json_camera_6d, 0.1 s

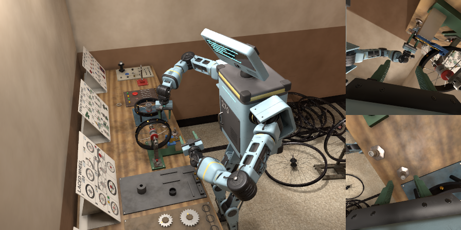R -56 14 1881, 2 82 58, -100 4 -2, 55. L 82 118 1554, -24 -56 79, -94 35 -4, 68. Base. Camera 1166, -1 -82 -58
{"right": {"position": [-0.056, 0.014, 1.881], "rotation": [0.037, 0.578, -0.815, -0.999, 0.036, -0.019], "gripper": 0.055}, "left": {"position": [0.082, 0.118, 1.554], "rotation": [0.254, 0.753, 0.607, -0.936, 0.349, -0.042], "gripper": 0.068}, "base": [0.000, 0.000, 0.000]}

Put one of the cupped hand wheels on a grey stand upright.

{"right": {"position": [-0.056, 0.014, 1.881], "rotation": [0.037, 0.578, -0.815, -0.999, 0.036, -0.019], "gripper": 0.055}, "left": {"position": [0.090, 0.121, 1.557], "rotation": [0.492, 0.639, 0.592, -0.839, 0.530, 0.124], "gripper": 0.068}, "base": [0.000, 0.000, 0.000]}
